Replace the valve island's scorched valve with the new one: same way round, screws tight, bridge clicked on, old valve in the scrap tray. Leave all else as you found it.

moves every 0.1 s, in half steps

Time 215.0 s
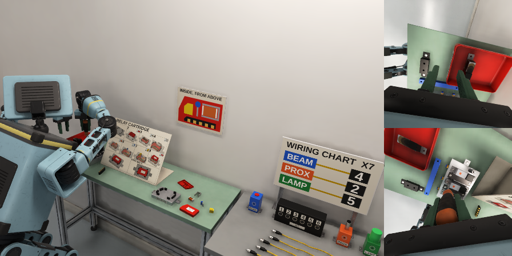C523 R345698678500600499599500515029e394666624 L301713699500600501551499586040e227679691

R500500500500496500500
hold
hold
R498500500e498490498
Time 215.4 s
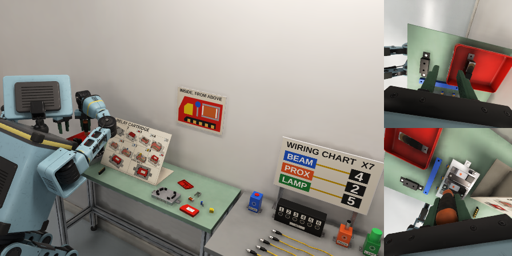C523 R345698678500600499599500517029e393667624 L301713699500600501551499586040e227679691

R498504502e498486496
R498512502e502498498
R500518500500508500500
R500514500500548500500
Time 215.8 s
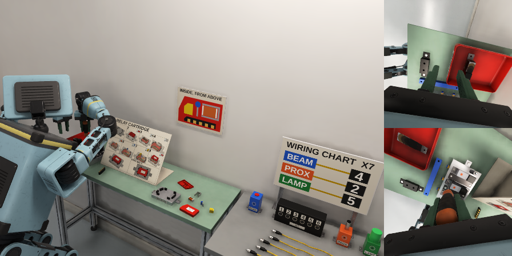C523 R344700678500600500600500510029e394666624 L301713699500600501551499586040e227679691

R502508500500594500500
R500508500500616500500
R500508500500620500500
R500508500500620500500
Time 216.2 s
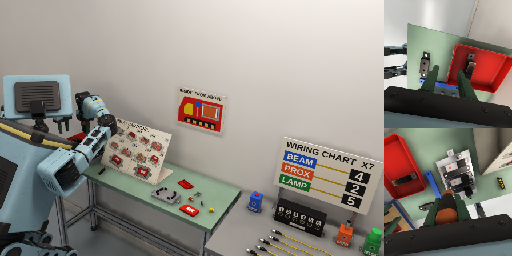C523 R345700678500600500574500432029e394664623 L301713699500600501551499586040e227679691

R500508502500620500500e500484492
R500508502500622500500e498480492
R500508500502620500500
R500508500502620500500
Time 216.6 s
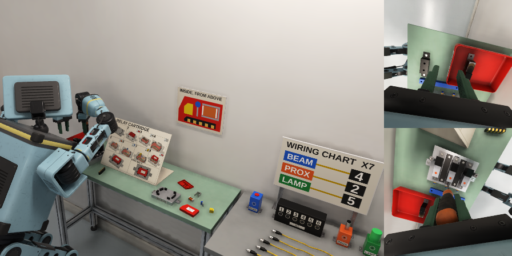C523 R345701678500600501493501400029e394660621 L301713699500600501551499586040e227679691

R500506502502620500500
R500506502500620500500
R500506502502622500500e494478492
R500506502502620500500
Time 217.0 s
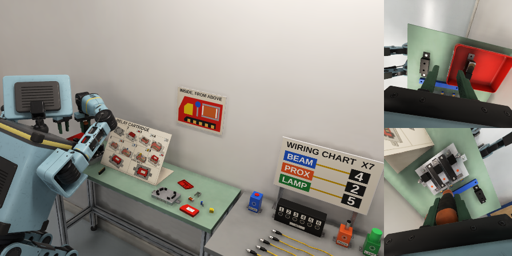C523 R345701678500600500417500444029e393656620 L301713699500600501551499586040e227679691

R500506502502620500500
R500506502502620498500
R500506502502620498500e487472489
R500506502502620498500
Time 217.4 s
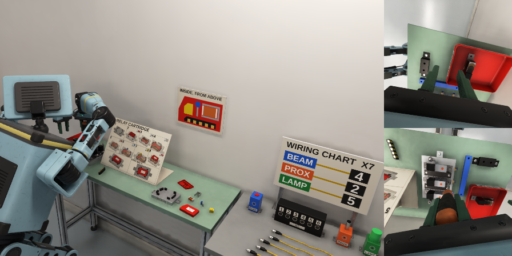C523 R344701678501600500404501529029e391651618 L301713699500600501551499586040e227679691

R500506502502620498500
R502506502502620498500
R502506502502622500500
R502506502502620498500e479472487
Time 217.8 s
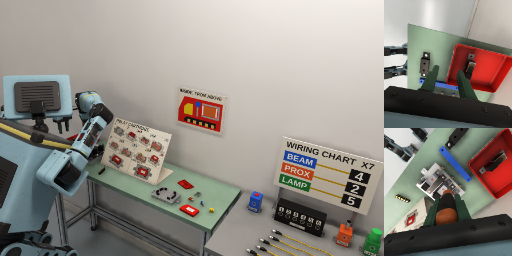C523 R344701678500600500463500593029e388646615 L301713699500600501551499586040e227679691

R500506502502620498500
R500506502500620498500
R502506502500612498500
R502506500500570498500
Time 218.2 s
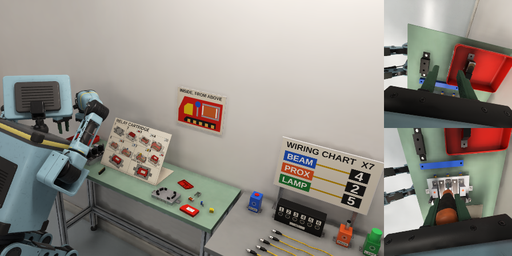C523 R344701678500600499543501590029e383641613 L301713699500600501551499586040e227679691

R502506500502526498500
hold
R502506502500500498500
hold
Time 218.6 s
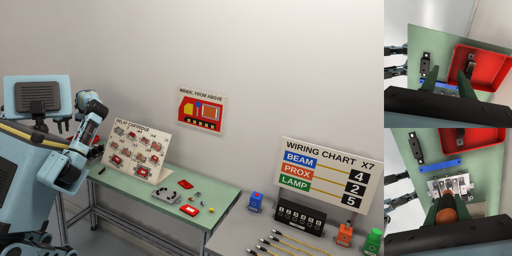C523 R344701678500600499548500588029e383640613 L301713699500600501551499586040e227679691

hold
R502494500
R502486500500492498500e504502502
R500486500500450498500e523526515
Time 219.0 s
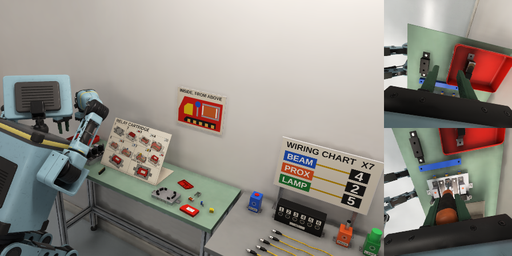C523 R345699678501600500541500591029e383640613 L301713699500600501551499586040e227679691

R500494500500406500500e533542522
R502500502498386500500
R502500502498382500500
R498500500500380500500
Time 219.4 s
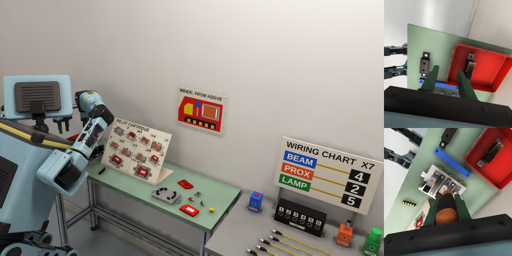C523 R345699679501600500458501591029e389648617 L301713699500600501551499586040e227679691

R498500500500382500500
R500500500500382500500
R500500500500380500500
R500500500500382500500
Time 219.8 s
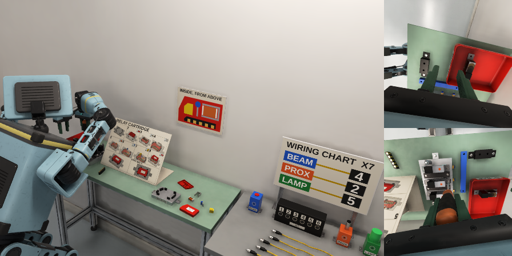C523 R345699678501600501403501524029e392653619 L301713699500600501551499586040e227679691

R500500500500382500500e504510506
R500500500498388500500
R500498500500392500500
R500500500500392500500e504510504
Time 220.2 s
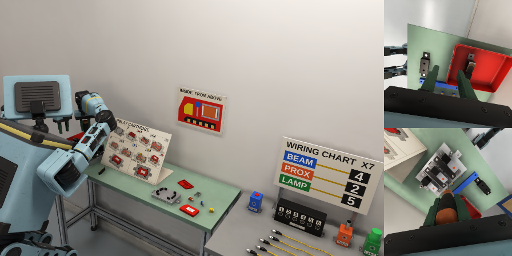C523 R345699679500600501417501444029e393657620 L301713699500600501551499586040e227679691

R500500500500386498500
R498500500500382500500
R498500500498382500500
R500500500498382500500
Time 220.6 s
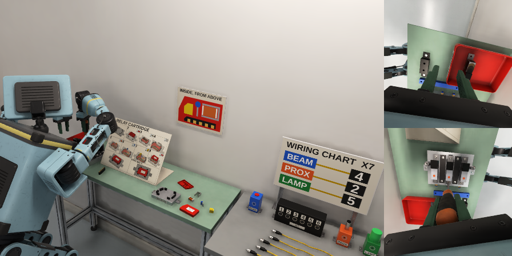C523 R344698679500600501490501400029e394660621 L301713699500600501551499586040e227679691

R500500500500380500500
R502500500500380500500
R500500500498380500500
R500500500498380498500
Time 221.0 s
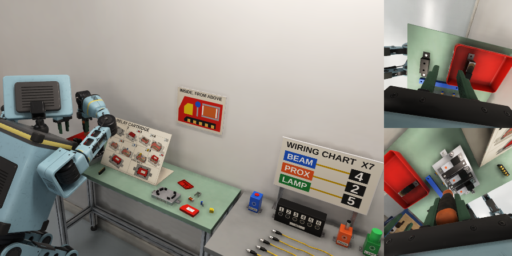C523 R345699679500600500579500439029e393665623 L301713699500600501551499586040e227679691

R500500500500382500500
R500500500500382500500e500506502
R500500500500382500500
R500500500500416500500
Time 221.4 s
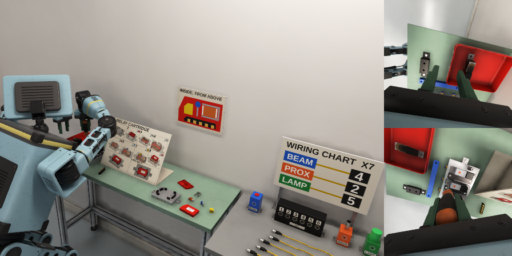C523 R345699679500600500600500509029e393666624 L301713699500600501551499586040e227679691

R500500500500464500500
hold
hold
R500510498500500500500
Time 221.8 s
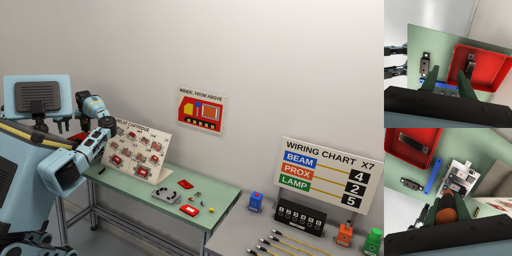C523 R345699679500600500599500516029e393667624 L301713699500600501551499586040e227679691

R500520498500506500500e506500498
R500516500500548500500e504488494
R500508500500596500500e502486494
R500508500500616500500
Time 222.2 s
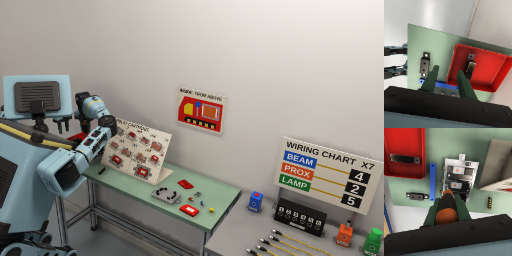C523 R344700678500600500595500470029e394665623 L301713699500600501551499586040e227679691

R500508502500620500500
R500508502500620500500
R500508500500622500500
R500508500500620500500
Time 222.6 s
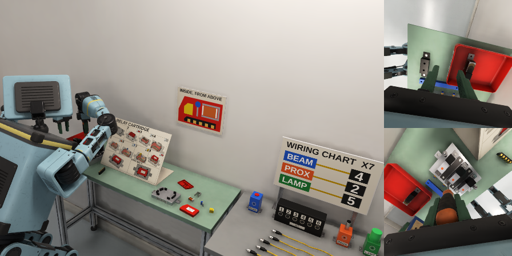C523 R344700678500600500537500407029e394662622 L301713699500600501551499586040e227679691

R502508502500620500500e500484492
R500506502502622500500e499478490
R500506500502620500500
R500506500502620500500
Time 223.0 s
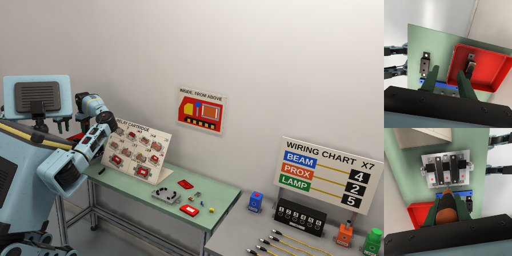C523 R344701678500600501451501413029e394658620 L301713699500600501551499586040e227679691

R502506502500622500500
R500506502500622500500
R500506502502620498500e491474489
R500506500502620498500
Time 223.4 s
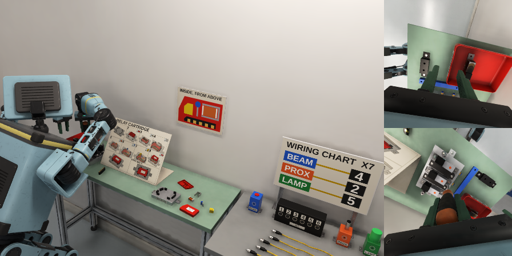C523 R344701678501600501401501485029e392654619 L301713699500600501551499586040e227679691

R502506502502620500500
R502504502500620500500
R502504502500622498500e483472489
R500504500500620498500
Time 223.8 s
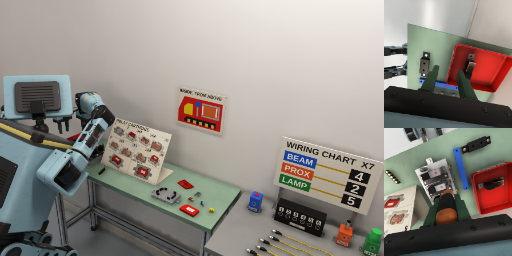C523 R344701678501600500426500568029e390649617 L301713699500600501551499586040e227679691

R500504500502620498500
R500504500500620498500
R502504502500620498500
R502504500500618498500
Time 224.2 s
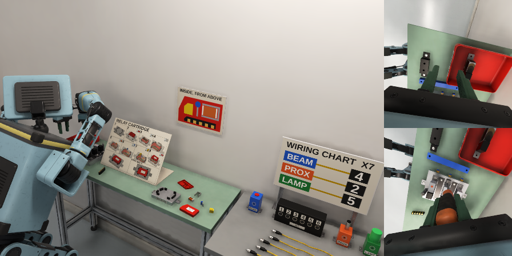C523 R344701678500600500507500600029e386644614 L301713699500600501551499586040e227679691

R502504500500612498500e475472486
R502504500500570498500
R500504500500526498500
hold
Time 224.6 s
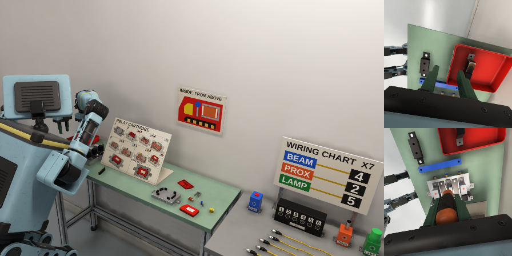C523 R344701678500600500548500588029e383640613 L301713699500600501551499586040e227679691

hold
R502494500
R502486500500490498500e506508504
R500484500500450498500e523528515
R500494500498406500500e531544522
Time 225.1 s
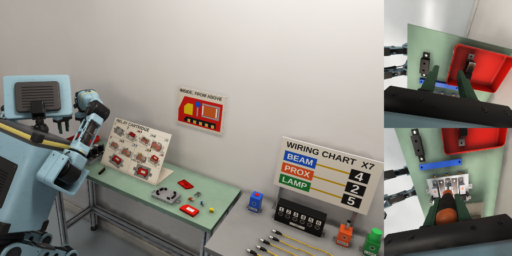C523 R344699678501600500534500594029e385642614 L301713699500600501551499586040e227679691

R502498502498384500500
R502500502500380500500
R498500500500380500500
R498500500500382500500
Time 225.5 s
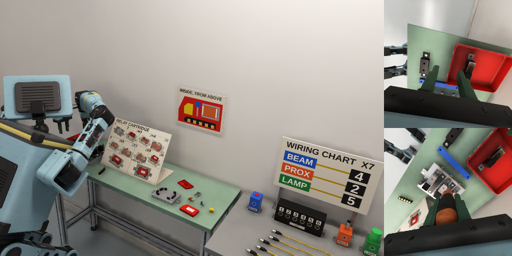C523 R345699678501600500449501586029e390649617 L301713699500600501551499586040e227679691

R500500500500382500500
R502500500500382500500
R500500500498388498500
R500500500500392500500e504508504
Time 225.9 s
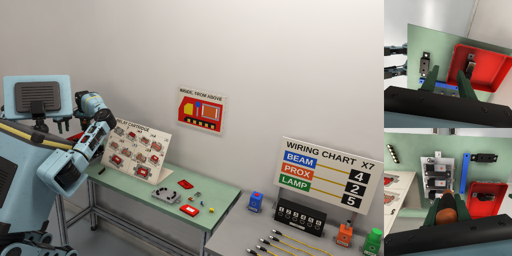C523 R345699678501600501401501516029e392655619 L301713699500600501551499586040e227679691

R498502500500390500500
R500500500500386500500
R500500500498382500500
R500500500498382500500
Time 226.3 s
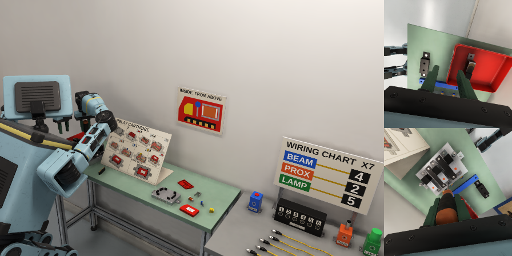C523 R345699678501600501423501437029e393658620 L301713699500600501551499586040e227679691

R498500500500380500500e502512506
R500500500500380500500
R500500500500380500500
R500502500498380500500
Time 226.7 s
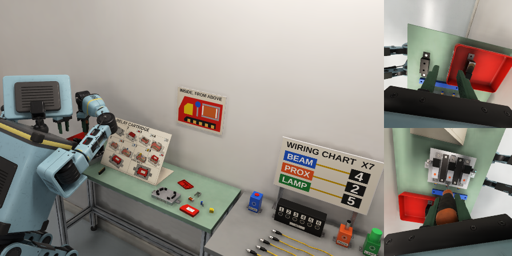C523 R345699678500600501501501400029e394661622 L301713699500600501551499586040e227679691

R500500500498380500500
R500500500500380500500
R500500500500382500500
R500500500500380500500
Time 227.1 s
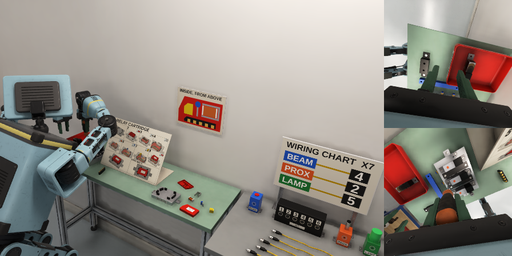C523 R345699678500600500579500438029e394665623 L301713699500600501551499586040e227679691

R500500500500380498500
R500500500500382498500
R500508498498416500500
R500516500
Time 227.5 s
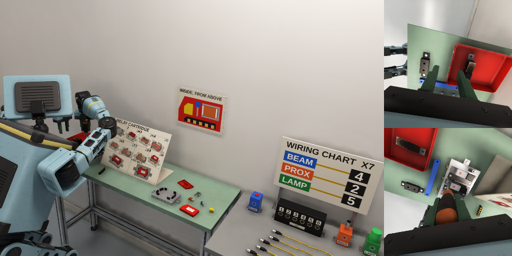C523 R345700678500600499599500515029e394669625 L301713699500600501551499586040e227679691

R500516500500528500500
R500508500500582500500
R500510500500612500500
R500510500500620500500
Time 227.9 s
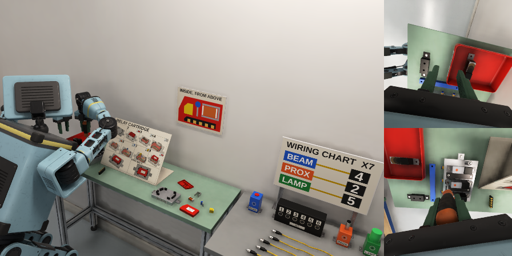C523 R345701678500600500594500466029e394668624 L301713699500600501551499586040e227679691

R500510500500622500500
R500508502500620500500
R500508502500620500500
R502510502500622500500
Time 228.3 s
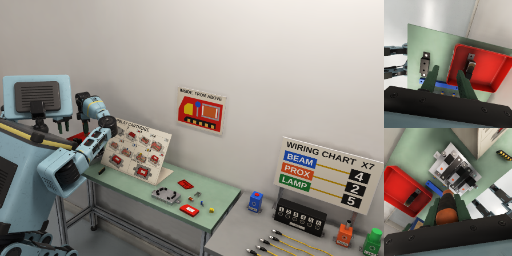C523 R344701678500600500522500402029e394665623 L301713699500600501551499586040e227679691

R502506500502622500500
R500506500502620500500
R500506502500620500500
R500506502500622500500
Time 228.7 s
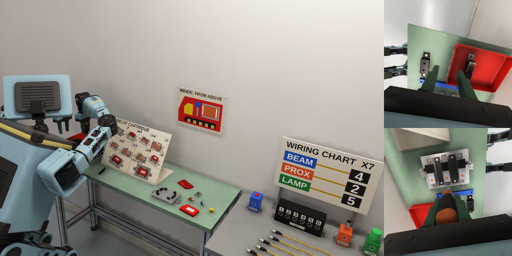C523 R345701678500600501447501415029e395663622 L301713699500600501551499586040e227679691

R500506502502622500500e498478492
R500506500502622498500
R500506502502620498500
R502506502502620500500
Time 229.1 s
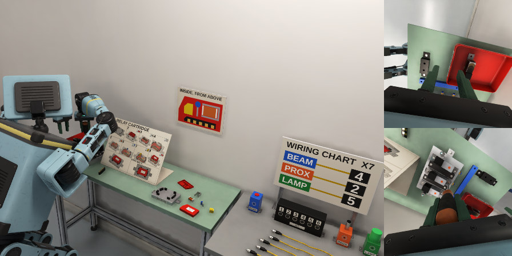C523 R344701678501600501401501489029e394659621 L301713699500600501551499586040e227679691

R502506502502620500500
R502506502502620498500
R500506502500622498500e491476489
R502506502500622498500
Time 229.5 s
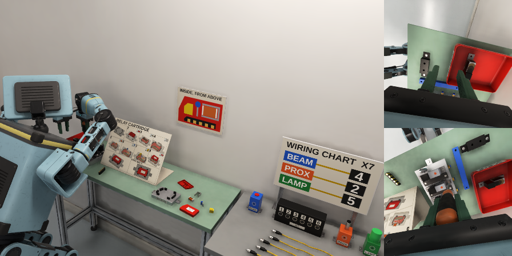C523 R344701678501600500429501570029e392655619 L301713699500600501551499586040e227679691

R502506500500622498500
R502506500502622498500
R502506500500622498500
R502506500500620498500
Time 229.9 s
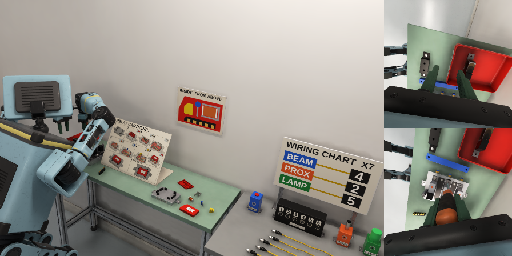C523 R344701678500600500510500599029e391650617 L301713699500600501551499586040e227679691

R500506500500588498500
R500506500500540498500
R502506500
hold
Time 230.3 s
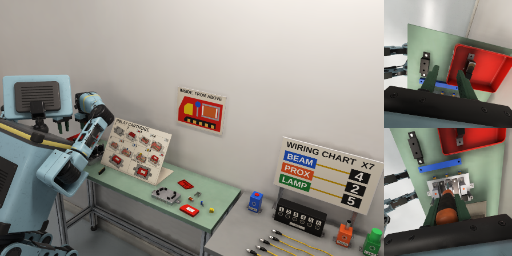C523 R344701678501600500548500588029e389648616 L301713699500600501551499586040e227679691

hold
R502498500
R502488500500498498500
R502484500500464498500
R500490500498418498500
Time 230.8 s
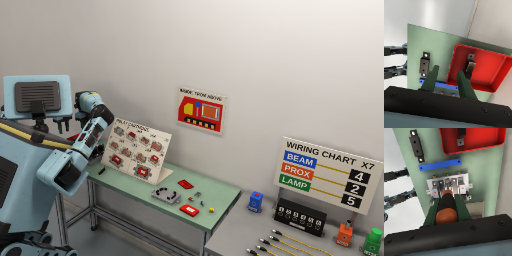C523 R345699678501600500530500596029e389649617 L301713699500600501551499586040e227679691

R500498500498390500500e508518508
R500502502500382500500
R500500500500382500500
R500500500498382500500
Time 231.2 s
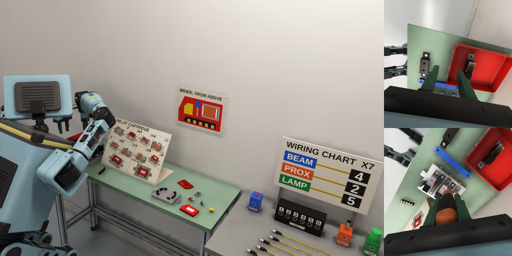C523 R345699678502600500455501589029e391652618 L301713699500600501551499586040e227679691

R500500500498380500500
R500500502500380500500
R500500500500382500500
R500500500500382500500
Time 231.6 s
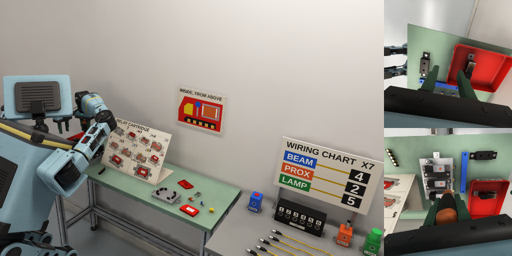C523 R345699678501600501402501521029e393657620 L301713699500600501551499586040e227679691

R500500500500380500500e506514504
R500500500498380500500
R500500500498382500500
R498500500500382500500
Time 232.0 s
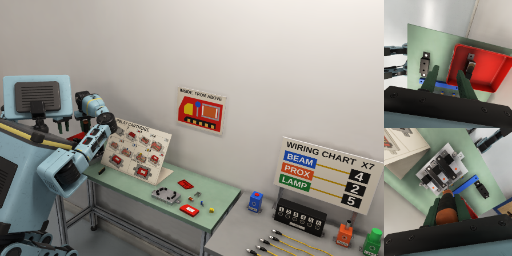C523 R345699678500600501423501436029e394661622 L301713699500600501551499586040e227679691

R500500500500382500500
R500500500500380500500
R500502500498380500500
R500500500498380500500
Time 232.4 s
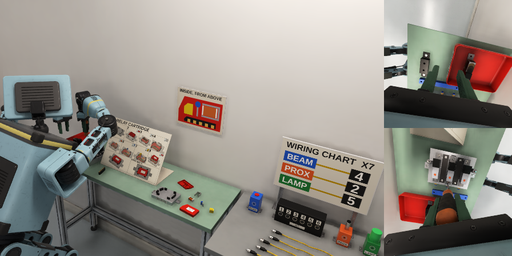C523 R345699678500600501501501400029e394665623 L301713699500600501551499586040e227679691

R498500500500380500500
R500500500500380500500
R500500500500382500500
R500500500498380500500e498506502
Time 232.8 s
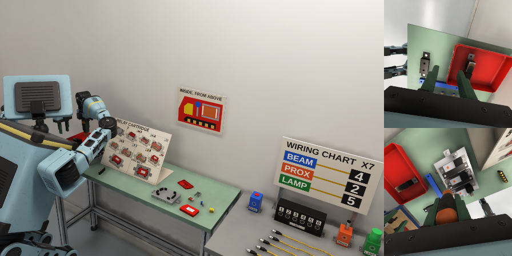C523 R345699678500600500579500439029e394668624 L301713699500600501551499586040e227679691

R500500500500382498500
R500500500500382500500
R500508500498416500500
R500518500e504504498
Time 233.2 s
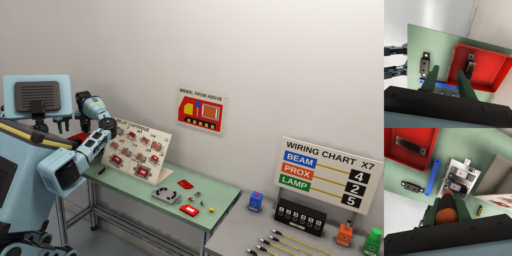C523 R345700679500600499599500513029e393670625 L301713699500600501551499586040e227679691

R500516500500528500500e506492494
R502510500502582498500
R500510500500612498500
R502510502500620500500
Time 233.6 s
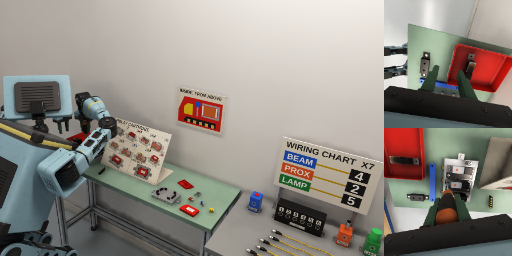C523 R344701678500600500594500467029e394667624 L301713699500600501551499586040e227679691

R502510502500624500500
R502510500500624500500
R502510500502620500500
R500510502500622500500
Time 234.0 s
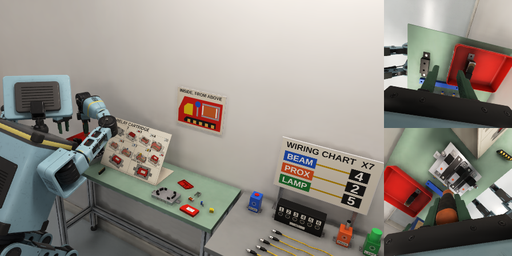C523 R345701678499600501522501402029e395665623 L301713699500600501551499586040e227679691

R500510502500622500500
R500508502500620498500e501480490
R500508500502620498500
R502508502502622500500
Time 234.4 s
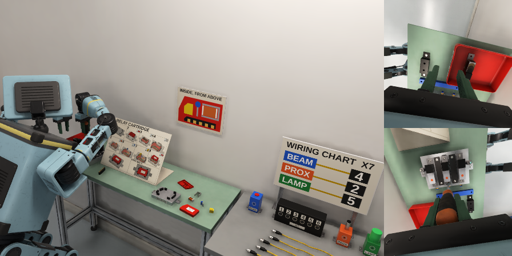C523 R344701678500600501447501415029e394661622 L301713699500600501551499586040e227679691

R502508502500622500500
R502508502500622500500
R500508500502622498500
R500508500502622498500e492476492
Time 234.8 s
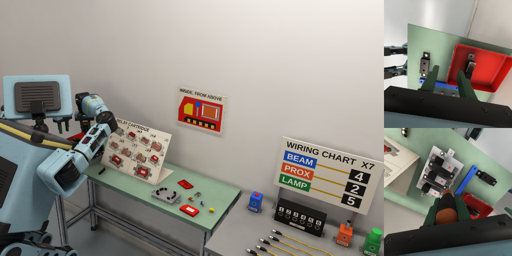C523 R345701678501600501401501489029e394658620 L301713699500600501551499586040e227679691

R502508502500622498500e490476491
R502508502500622498500e490478491
R502508502500622498500e490480491
R502508500502622498500e490478491
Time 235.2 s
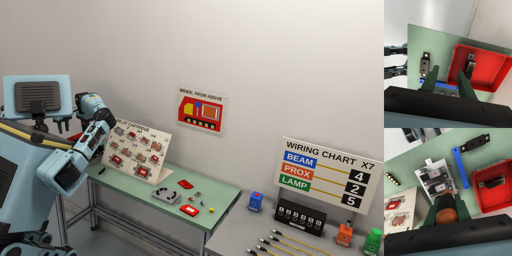C523 R345701678501600500429501571029e392653618 L301713699500600501551499586040e227679691

R502508500502622498500e488476491
R502508500500622498500e487476489
R502508502500622498500e485478491
R502508500500620498500e483476491
